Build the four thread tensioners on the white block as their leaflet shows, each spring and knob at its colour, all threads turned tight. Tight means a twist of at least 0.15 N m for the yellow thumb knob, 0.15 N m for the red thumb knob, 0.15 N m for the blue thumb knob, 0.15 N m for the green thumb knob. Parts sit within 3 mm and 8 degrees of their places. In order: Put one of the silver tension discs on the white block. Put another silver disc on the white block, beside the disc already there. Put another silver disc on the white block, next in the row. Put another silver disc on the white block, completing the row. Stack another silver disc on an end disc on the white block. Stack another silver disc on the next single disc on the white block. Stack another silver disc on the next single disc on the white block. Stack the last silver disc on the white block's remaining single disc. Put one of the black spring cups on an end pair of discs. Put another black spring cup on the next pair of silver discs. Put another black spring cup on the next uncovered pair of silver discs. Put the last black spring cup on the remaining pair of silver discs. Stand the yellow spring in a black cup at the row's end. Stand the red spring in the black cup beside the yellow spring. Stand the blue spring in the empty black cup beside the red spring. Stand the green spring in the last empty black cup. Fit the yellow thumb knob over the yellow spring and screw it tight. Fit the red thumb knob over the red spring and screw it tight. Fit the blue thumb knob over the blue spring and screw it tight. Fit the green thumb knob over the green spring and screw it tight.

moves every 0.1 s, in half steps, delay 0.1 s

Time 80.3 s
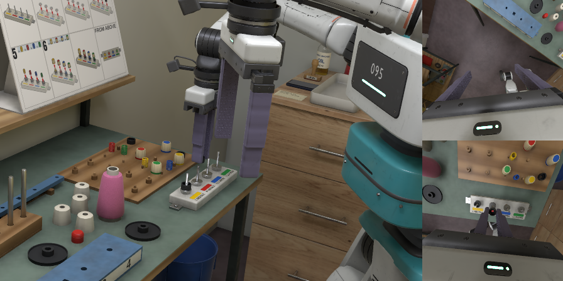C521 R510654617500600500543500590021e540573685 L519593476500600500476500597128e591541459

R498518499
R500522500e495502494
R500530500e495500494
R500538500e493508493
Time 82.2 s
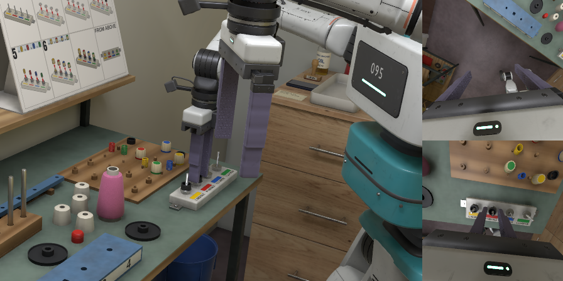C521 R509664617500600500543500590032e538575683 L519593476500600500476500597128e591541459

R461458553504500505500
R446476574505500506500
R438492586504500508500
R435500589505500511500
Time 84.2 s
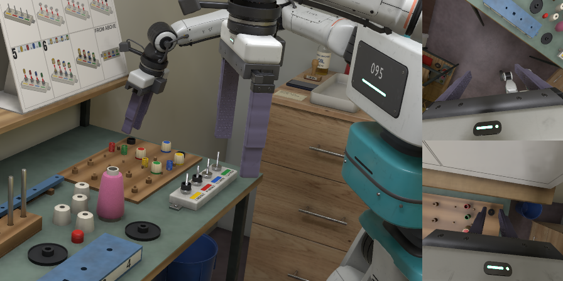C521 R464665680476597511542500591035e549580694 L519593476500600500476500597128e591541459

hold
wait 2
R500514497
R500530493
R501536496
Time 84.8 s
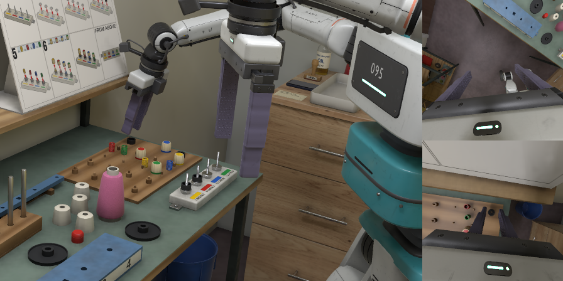C521 R464667680476597511542500591035e548580693 L519593476500600500476500597128e591541459

R501532498
R500518500
R500506500
R500500500
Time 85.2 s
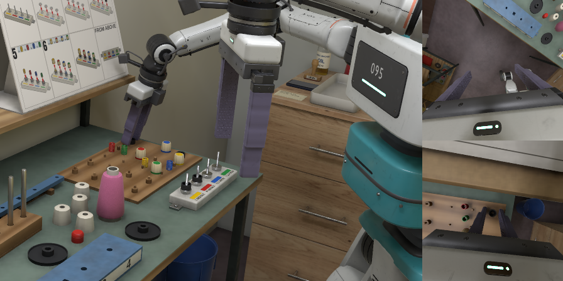C521 R464672680476597511542500591035e548582692 L519593476500600500476500597128e591541459

R500500500500500500465
hold
hold
hold
hold
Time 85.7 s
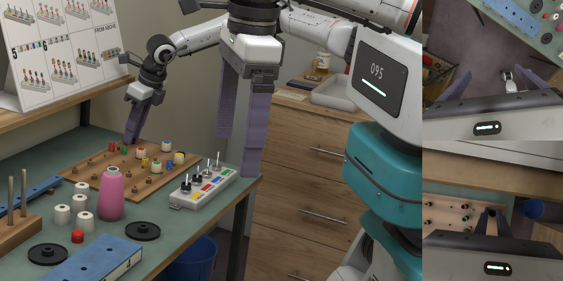C521 R464672680476597511543500591022e548582692 L519593476500600500476500597128e591541459

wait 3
R500476500
R501450498
R504426498
R507418493
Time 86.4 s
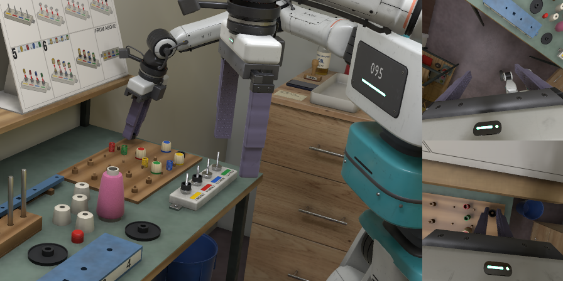C521 R464667679476596511542500591022e549580693 L519593476500600500476500597128e591541459

R530436470
R553462447
R568484433e525496516
R573496430e521498512
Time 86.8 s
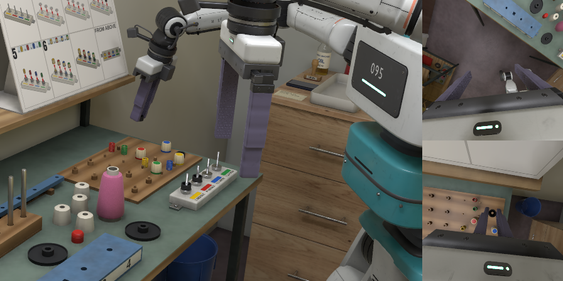C521 R472653671476596511542500591022e556578698 L519593476500600500476500597128e591541459

R575502428e517502510
R576502426e509500504
R576502426
R576502426
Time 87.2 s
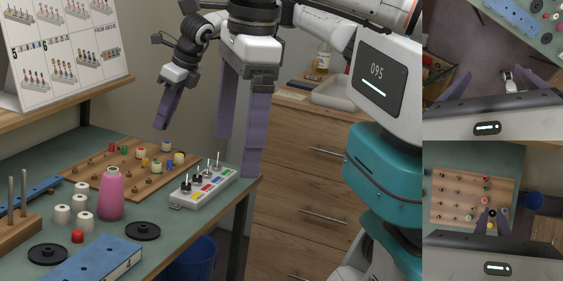C521 R486652658475596511543500591022e558578699 L519593476500600500476500597128e591541459

R574502425
R574502425
R573502427
R568502433
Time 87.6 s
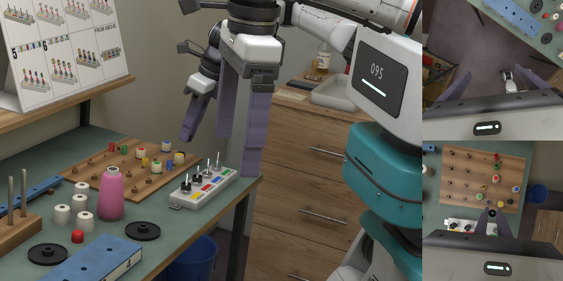C521 R504653640476596511543500590022e555577697 L519593476500600500476500597128e591541459

R551506450
R531512468
R516510485
hold
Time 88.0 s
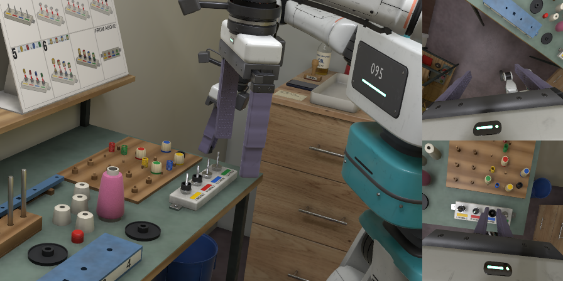C521 R514654630476596511543500590022e550576694 L519593476500600500476500597128e591541459

hold
hold
hold
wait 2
R498506499
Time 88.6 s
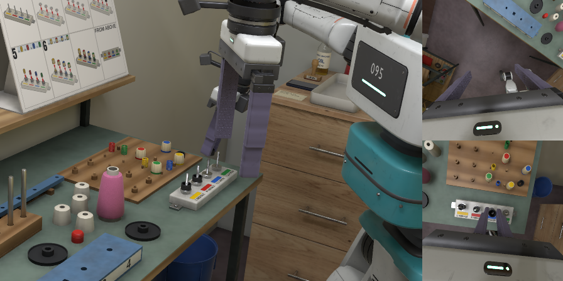C521 R514654630476597511542500591022e550576694 L519593476500600500476500597128e591541459

R500514497
R500520497e494498495
R500522500
R500530500
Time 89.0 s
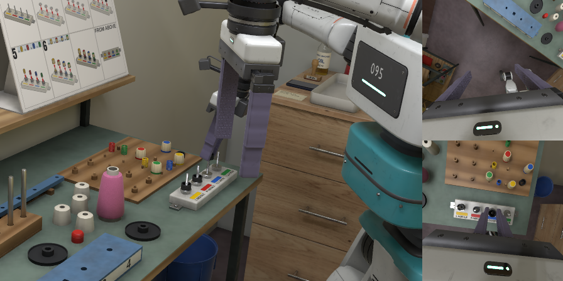C521 R514658630476597511543500591022e549576693 L519593476500600500476500597128e591541459

R500540500
R500538500
R500528500
R500514500
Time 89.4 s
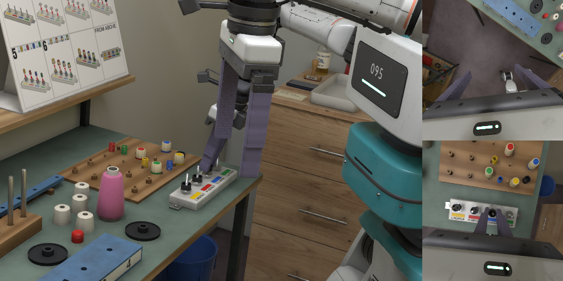C521 R514665630476597511542500591022e547578692 L519593476500600500476500597128e591541459

R500506500
hold
hold
R500498500500500500510
hold
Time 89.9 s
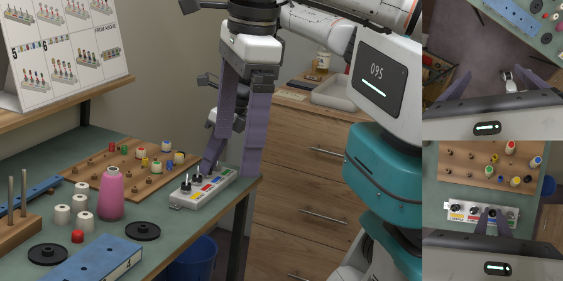C521 R514666630476597511542500591022e547579692 L519593476500600500476500597128e591541459

R500500500
hold
hold
hold
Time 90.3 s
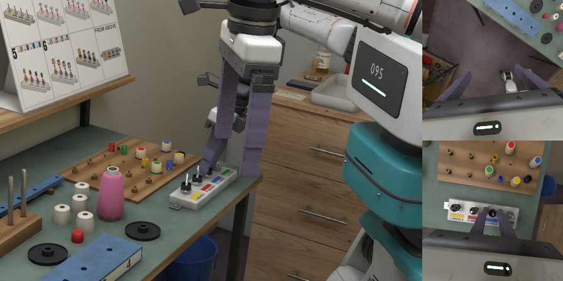C521 R514666630476597511542500591032e547579692 L519593476500600500476500597128e591541459

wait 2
R500476500
R498452506498502499500
R487448528497508493500
R474458556495516489500
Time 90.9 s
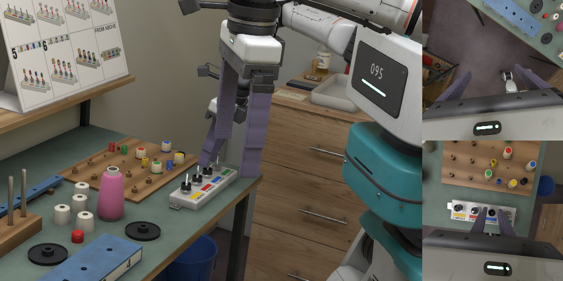C521 R513658632478597510545500589032e551577695 L519593476500600500476500597128e591541459

R465476576493522485500
R459494587490526483503
R457502590489526485500
R458506588489526485500
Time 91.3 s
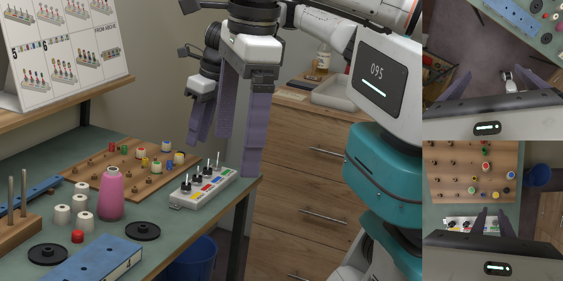C521 R504656650492599506560500580034e561580701 L519593476500600500476500597128e591541459

R462520579489524487500
R469536564493518490500e501498498
R482544539496510495500
R492540514500504500500
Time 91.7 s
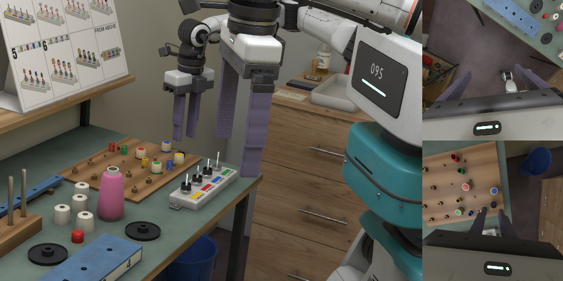C521 R498661663500600500570500571035e562581701 L519593476500600500476500597128e591541459

R500528503
hold
hold
hold
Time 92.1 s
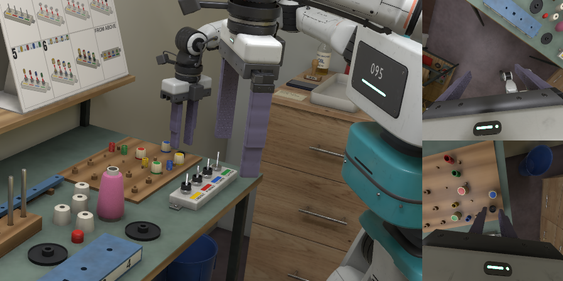C521 R498666664500600500571500571035e561581701 L519593476500600500476500597128e591541459

hold
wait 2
R500514500
R501528498
R501534498
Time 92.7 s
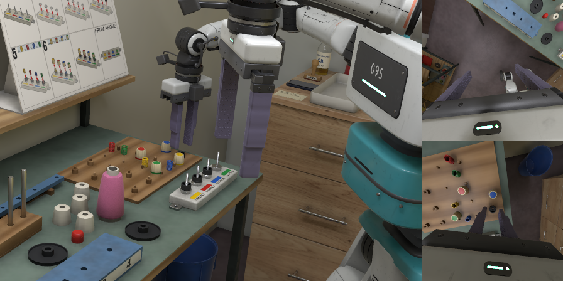C521 R498666664500600500571500571035e561581701 L519593476500600500476500597128e591541459

R502528501
R500516500
hold
hold
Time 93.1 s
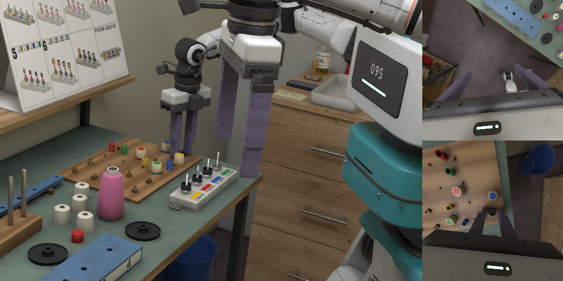C521 R498672664500600500571500571035e560582700 L519593476500600500476500597128e591541459

R500500500500500500465
hold
hold
hold
hold
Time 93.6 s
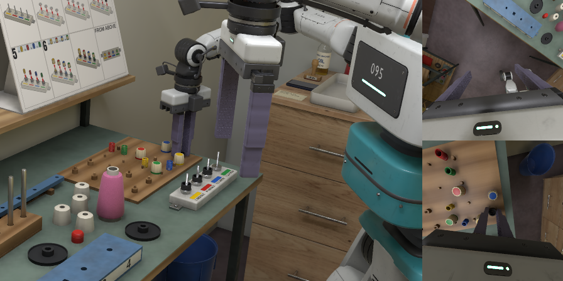C521 R498672664500600500571500571022e560582700 L519593476500600500476500597128e591541459

hold
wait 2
R500478500
R500454500
R501434498
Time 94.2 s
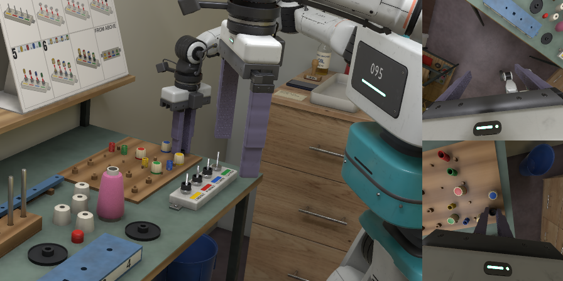C521 R498669664500600500571500571022e560582701 L519593476500600500476500597128e591541459

R506424495500498500500
R524434478500490500500
R545454459501482498500
R560478442501474498500
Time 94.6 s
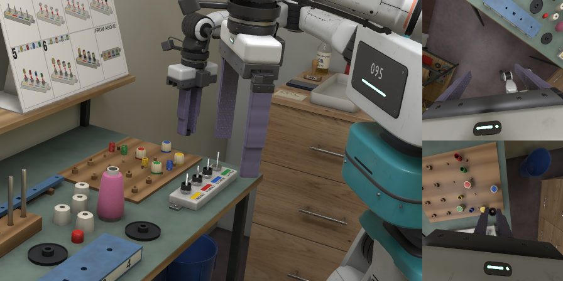C521 R503654659499600500565500576022e564581703 L519593476500600500476500597128e591541459

R565492434498470499500
R567500435500470497500
R563502440500474497500
R548508454498480499500
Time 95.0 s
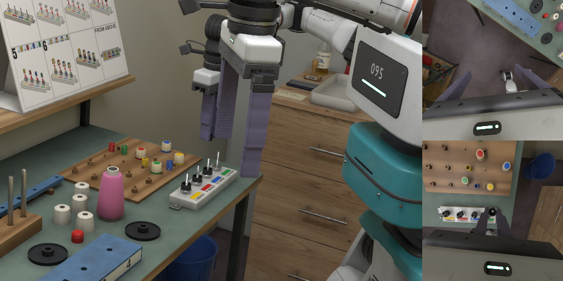C521 R516653647499600501550500587022e565581703 L519593476500600500476500597128e591541459

R528512471498488499500
R512508487
R502502497498498499500
R500500500
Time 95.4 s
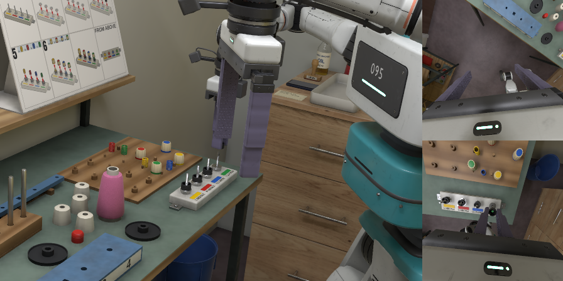C521 R521654641500600500543500591022e564581703 L519593476500600500476500597128e591541459

hold
hold
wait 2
R500508500
R500516500
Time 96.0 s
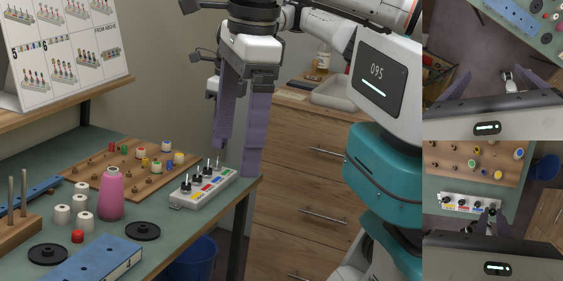C521 R521655641500600500542500591022e564581703 L519593476500600500476500597128e591541459

R500520500
R500520500
R500530500e496498495
R500538500e494496495
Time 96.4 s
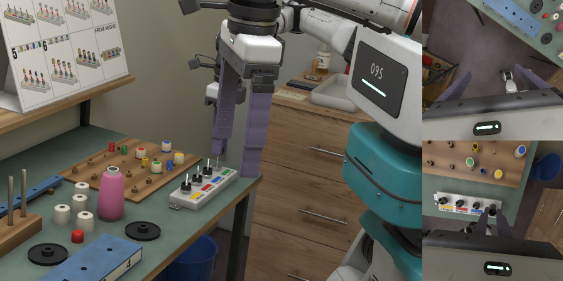C521 R521659641500600500542500591022e564582703 L519593476500600500476500597128e591541459

R500536500
R500530500
R500516500
R500504500
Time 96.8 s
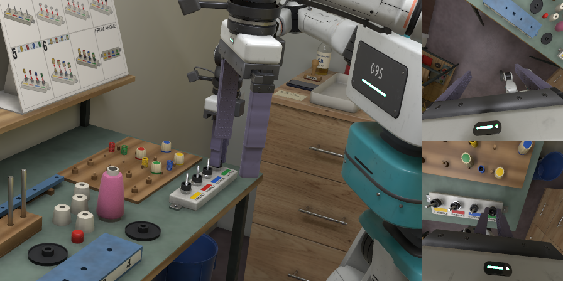C521 R521666641500600500542500591022e563582702 L519593476500600500476500597128e591541459

hold
hold
R500500500500500500510
hold
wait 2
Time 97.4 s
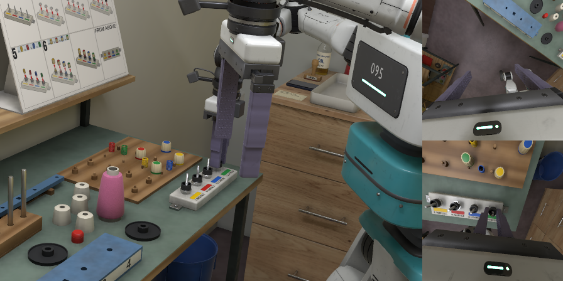C521 R521667641500600500542500591032e563582702 L519593476500600500476500597128e591541459

hold
hold
R499474502
R492450501502500501500
R463446500504500508500
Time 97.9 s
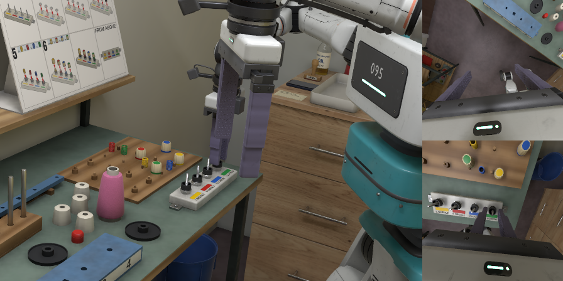C521 R521663642500600500542500591032e563582702 L519593476500600500476500597128e591541459

R430456501507500515497
R403476504509500519500
R389492506511500523500
R385498505512500524500e449476465
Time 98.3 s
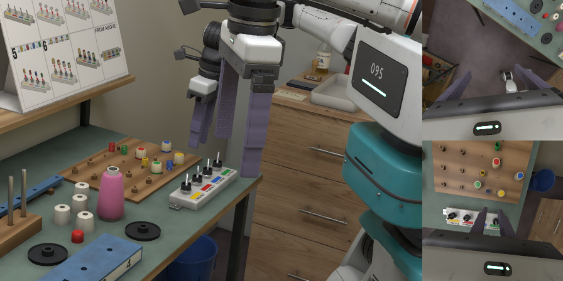C521 R501655642487599506543500590032e555578697 L519593476500600500476500597128e591541459

R386502504511500525500
R394516502510500524500
R412534503508500520500
R446544503505500514500
